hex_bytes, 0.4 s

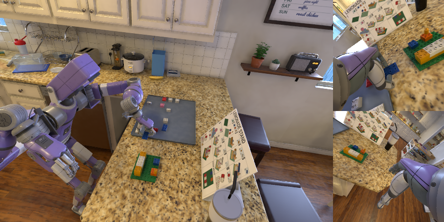R -336 537 383, 0 100 0, 96 0 -28, 96, tips 15 -12 123, 21 106 124, 4 106 125, -13 107 122. L -68 718 733, -2 100 -7, -99 -1 14, 16, tips 17 -25 107, 17 -67 108, 6 -45 63, -10 -42 56. Base. Camera 782, 5 58 81, 100 -8 0

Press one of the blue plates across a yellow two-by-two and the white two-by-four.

800800800800800800000800800800800800800800800800800800800C5D7A683D80F82F7FDFDB800800800800800800800800800800800800800800800
